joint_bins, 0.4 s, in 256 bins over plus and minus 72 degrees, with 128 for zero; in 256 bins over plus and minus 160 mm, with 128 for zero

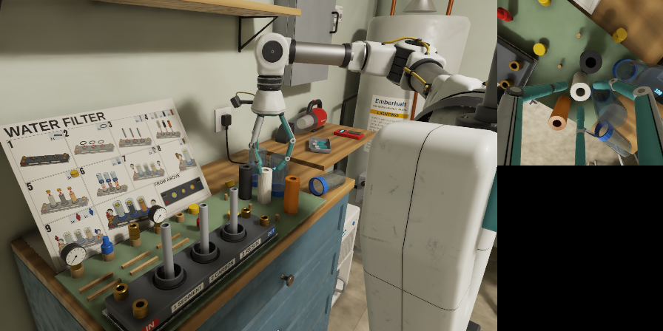R joints 112 56 -100 104 -79 93 -54, 484 -222 113, 0 0 -100, 21 -98 0, 51, tips 0 -31 199, 28 16 199, -28 16 199. Torso joints 322. Base. Camera -37 363 433, 66 -65 -38, -70 -71 2

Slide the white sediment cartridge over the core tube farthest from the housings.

126 128 128 129 127 126 128 55 128 132 128 124 126 128 131 126 128 128 128 128 128
